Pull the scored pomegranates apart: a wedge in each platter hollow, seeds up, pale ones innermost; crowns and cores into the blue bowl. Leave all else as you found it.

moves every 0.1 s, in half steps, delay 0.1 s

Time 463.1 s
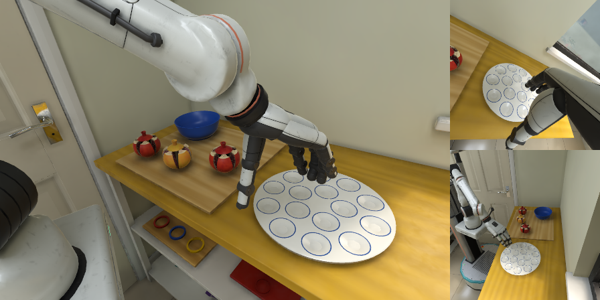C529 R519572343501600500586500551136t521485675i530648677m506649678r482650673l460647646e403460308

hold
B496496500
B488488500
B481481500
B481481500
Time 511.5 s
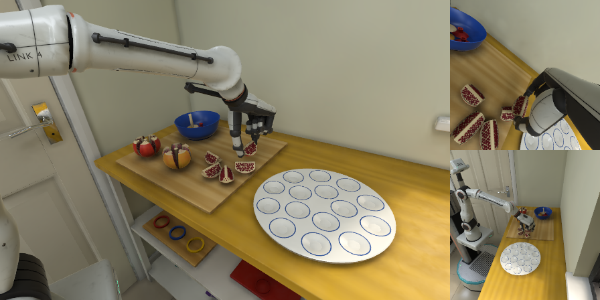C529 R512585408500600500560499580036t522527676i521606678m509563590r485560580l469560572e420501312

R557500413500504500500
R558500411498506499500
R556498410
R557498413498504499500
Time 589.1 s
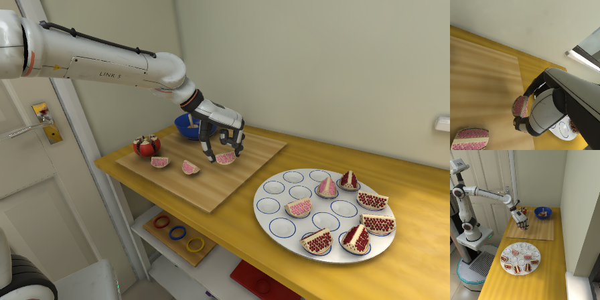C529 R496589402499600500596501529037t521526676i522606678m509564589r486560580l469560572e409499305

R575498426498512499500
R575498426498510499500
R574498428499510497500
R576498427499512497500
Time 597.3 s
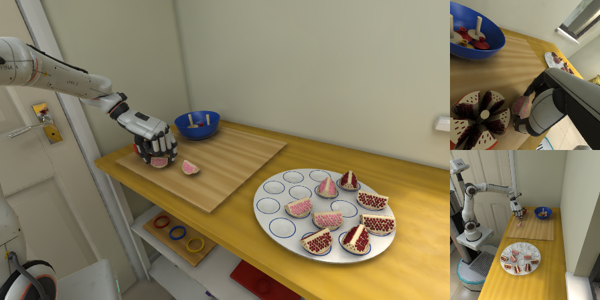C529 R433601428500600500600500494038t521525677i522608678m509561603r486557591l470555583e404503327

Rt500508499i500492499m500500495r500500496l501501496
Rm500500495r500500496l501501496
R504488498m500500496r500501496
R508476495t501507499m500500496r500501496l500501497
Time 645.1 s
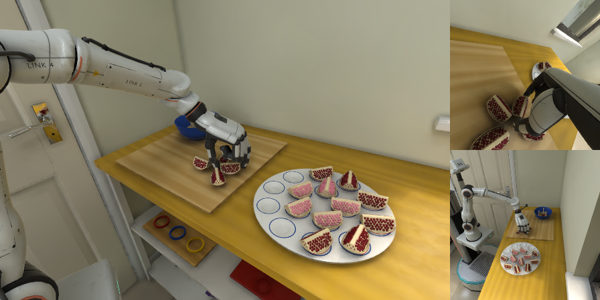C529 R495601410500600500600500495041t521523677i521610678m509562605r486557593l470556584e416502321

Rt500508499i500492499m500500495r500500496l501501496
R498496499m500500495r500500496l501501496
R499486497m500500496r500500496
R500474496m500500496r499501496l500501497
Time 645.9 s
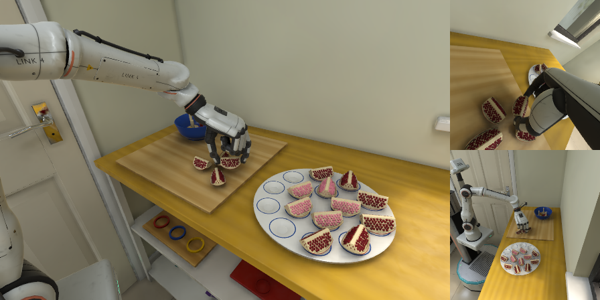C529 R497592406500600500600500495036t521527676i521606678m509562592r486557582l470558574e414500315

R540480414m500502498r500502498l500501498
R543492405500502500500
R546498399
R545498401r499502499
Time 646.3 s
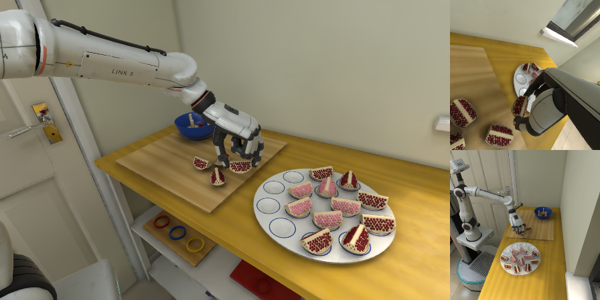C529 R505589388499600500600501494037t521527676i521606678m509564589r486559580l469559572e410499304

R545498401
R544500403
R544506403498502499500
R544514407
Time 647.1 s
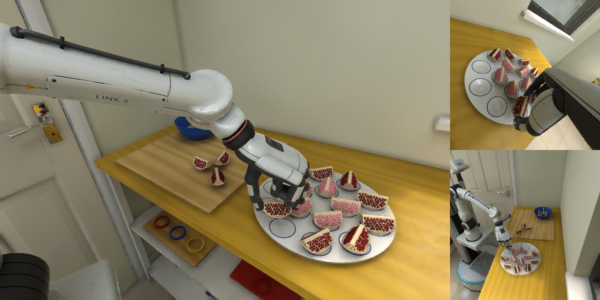C529 R523596350499600501600501493037t521527676i521606678m509564589r485561579l469559572e405498299

R504528489
R502516497t500505500i501495500
R498506499t500502500i500498500
R497504501t500499500i500501500
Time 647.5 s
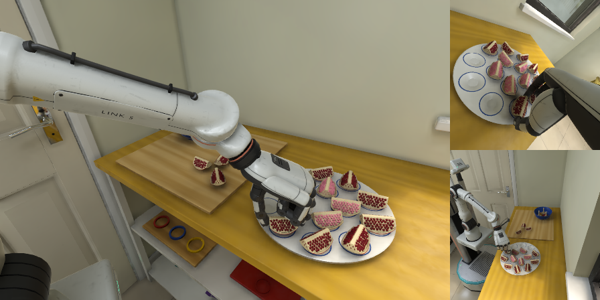C529 R524601348500600500600500493037t521527677i521606678m509564589r485561579l469559572e406498299

Rt500499500
Rt500498500i500502500
Rt500498500i500502500
Rt500494500i500506500m500499502r500499502l500499502
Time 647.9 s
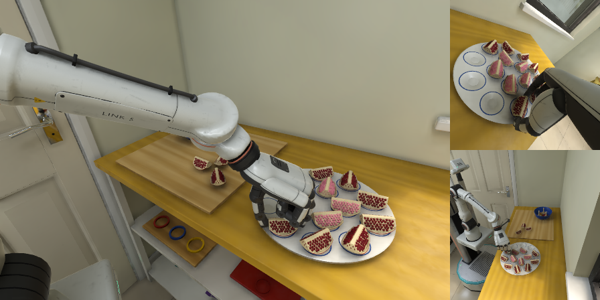C529 R524602348500600500600500493040t521525677i521608678m509564589r485561579l469559572e407498299

Ri500505500m500499508r501496504
Rm500497510r500498508l501497507
Rm500499510r500499506l501499505
R501492498m500500507r500500504l502497505
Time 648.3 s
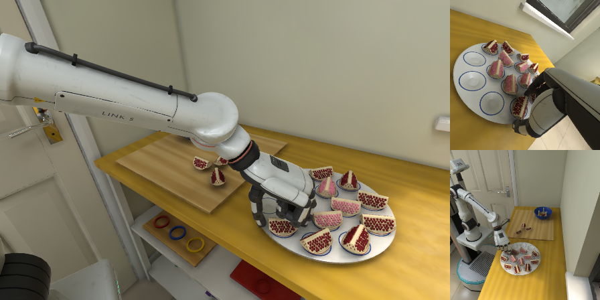C529 R524602348500600500600500493047t521519677i521614678m509561598r486558586l469556577e407498299

R499482497m500501505r500500503l501498504
R496468502r500500503
R492456509500502500500r500500503l500500502
R481450524500506500500m500500501r500500503l500501502
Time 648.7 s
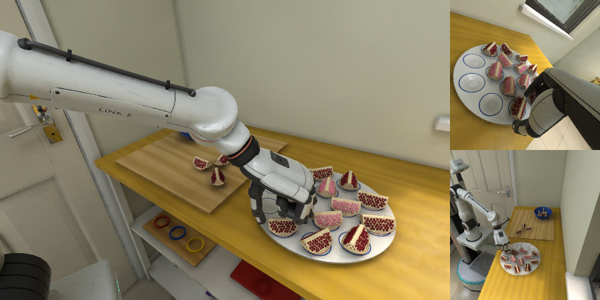C529 R524598348500600500600500493048t521519677i521614678m509562605r486558590l470554582e405498299

R469456540499510502500r500500503
R456468558499516502500l501501502
R447486573499518502500
R439496582500520500500
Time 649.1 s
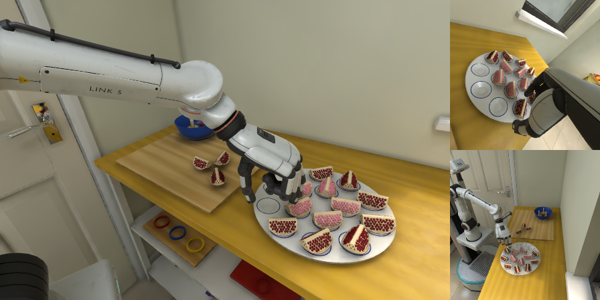C529 R516589358500600500599500483048t521519677i521614678m509562605r486557594l470555584e404498298

R438500584500522500500
R435502585501522503500
R437502586501520503500
R437502586501520503500
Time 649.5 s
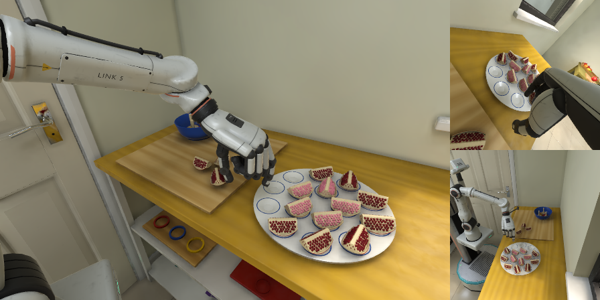C529 R503588377501600500594499467048t521519677i521614678m509562605r486557594l470556585e409499304

R435502585501520503500
R435502585501520503500
R437500586501522503500
R438502584501522503500
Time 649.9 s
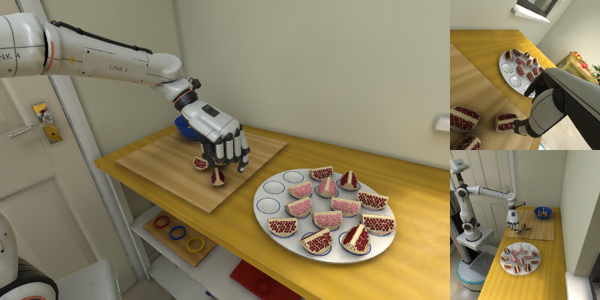C529 R489588396501600500588499453048t521519677i521614678m509562605r486557594l470556585e414501318

R435502585501520503500
R442502577501518503500
R451502566501516503500
R462502552501512503500
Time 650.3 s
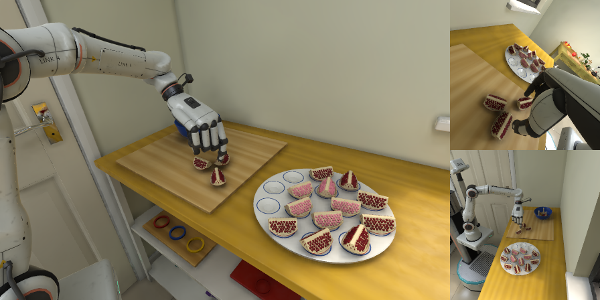C529 R476589413501600500580499440048t521519677i521614678m509562605r486557594l470556585e416507334

R473502533501508503500
R485500517
R495500504502502501500
hold
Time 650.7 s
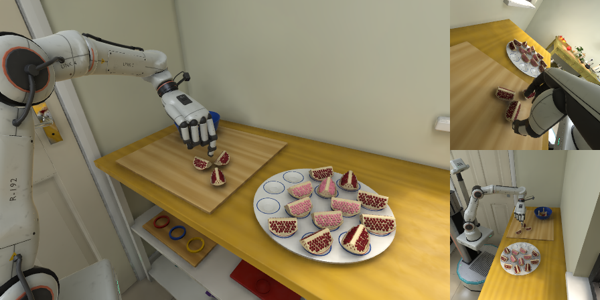C529 R471589420500600499576499435048t521519677i521614678m509562605r486557594l470556585e416509339

hold
hold
R501508498
R501522498500502500500
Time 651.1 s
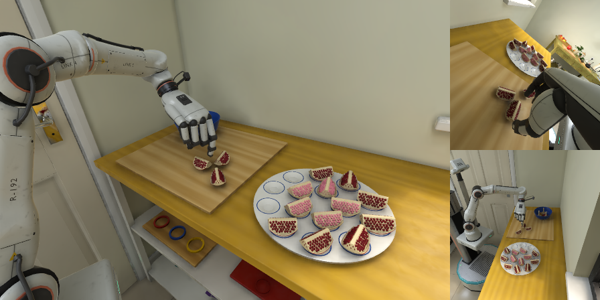C529 R471589420500600500576500435048t521519677i521614678m509562605r486557594l470556585e416509339

R499538497500504500500
R499548497500504500500
R499540497
R499524497t500503500i500497500
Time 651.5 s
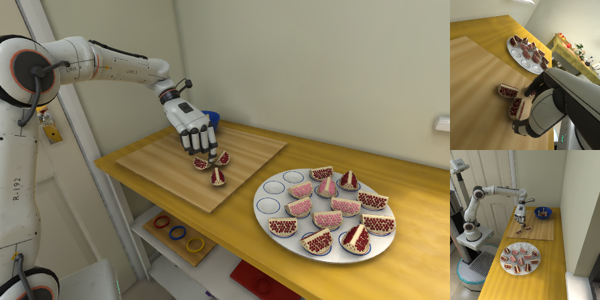C529 R471597420500600499575500434048t521519677i521614678m509562605r486557594l470556585e416510341

R499510497t500509500i500491500
R499504497t501501500i501499500
Rt501505500i501496500m500500498r500500498l500500498
Rt501508499i501492499m500499495r500500496l500500496
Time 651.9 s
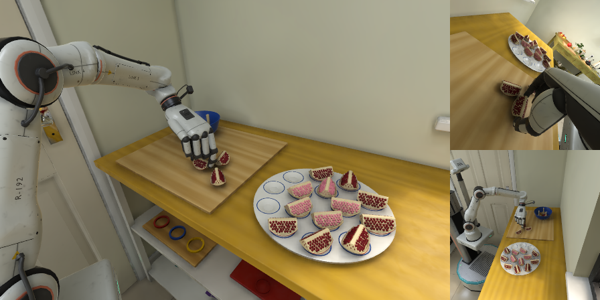C529 R471601420500600500575500433041t521523677i521610678m509562605r486557594l470556585e417511342

Rr500500496l501500496
Rt500508499i500492499m500500495r500500496l501501496
R501496498m500500495r500500496l501501496
R501488498m500500496r500500496
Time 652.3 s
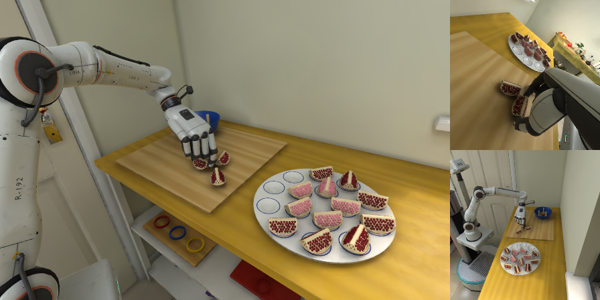C529 R471601420500600500575500433036t522526677i521606678m509562599r486557588l470556579e417511342

R503478495500498500500m500500496r500501496l500501497
R512464484502492501500m500500496r499501496l500501497
R521452473502484501500m500500496r499501496l500501497
R531446463500476500500m500501496r499501497l500501497
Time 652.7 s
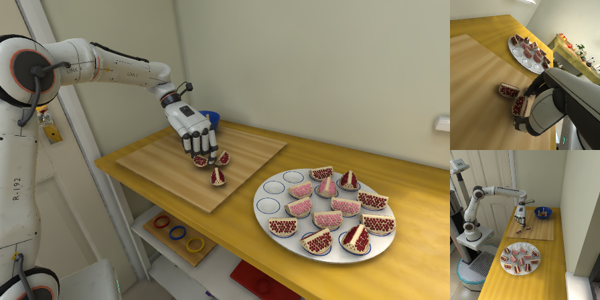C529 R473595418500600500577500437036t521527677i521606678m509562593r486558583l470558575e416508337

R541446455500470500500
R546454446500466500500m500502498r500502498l500501499
R551460442501464498500
R553470439501462498500
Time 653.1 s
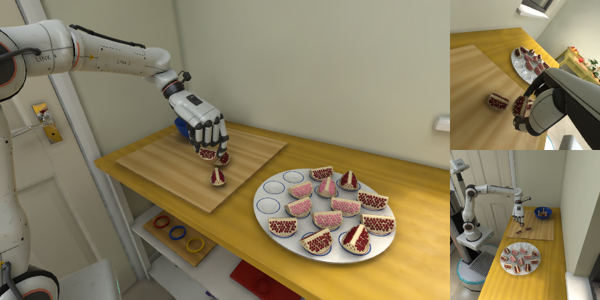C529 R482585408499600500590501457037t521527677i521606678m509563590r486559580l469559573e414502321

R554480437501462498500
R558488434501464498500
R558494434501464498500
R558502434501464498500
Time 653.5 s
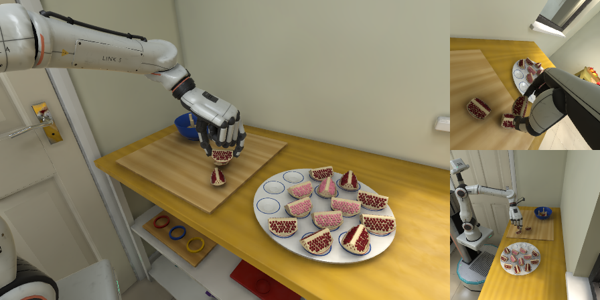C529 R493581397499600500598501481037t521527677i521606678m509564589r486560580l469559573e411499309

R558506434499464497500
R557516436501464498500r500501499
R553524439501464498500
R552536440501464498500
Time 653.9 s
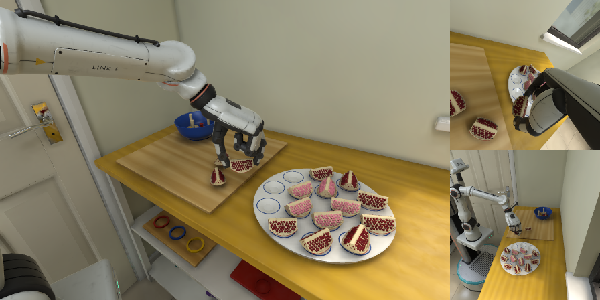C529 R505583383499600500600501509037t521527677i521606678m509564589r486560580l469559573e406498299

R549542445501464498500
R543548451501468498500
R536550459501474498500
R525546470501484498500
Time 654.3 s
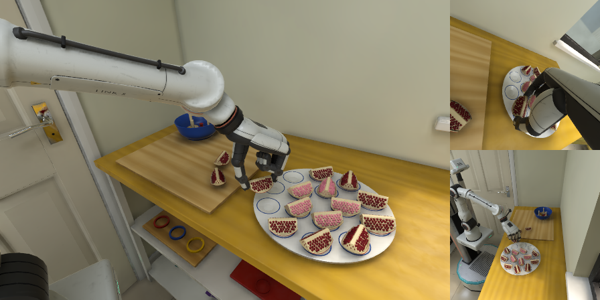C529 R516593371499600499593501537037t521527677i521606678m509564589r486561580l469559573e406498299

R516538481501490498500
R506526490
R502516497t500505500i501495500
R498508499t500502500i500498500
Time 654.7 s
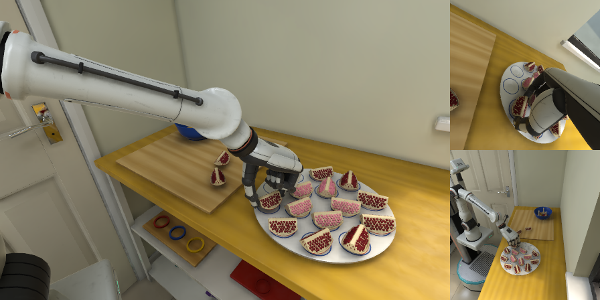C529 R520600367500600500590500544037t521527677i521606678m509564589r486561580l469559573e409499301

R498504499t500499500i500501500
Rt500499500i500501500
Rt500498500i500502500
Rt500498500i500502500
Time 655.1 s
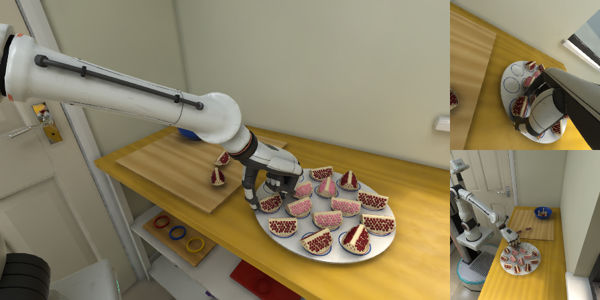C529 R520602367500600500590500543040t521525677i521608678m509564589r486561580l469559573e409499301

Rt500494500i500505500m500499502r500499502l500499502
Ri500505500m500499508r500496504l500500504
Rm500499508r500498508l500498504
Rm500500509r500499506l502496505
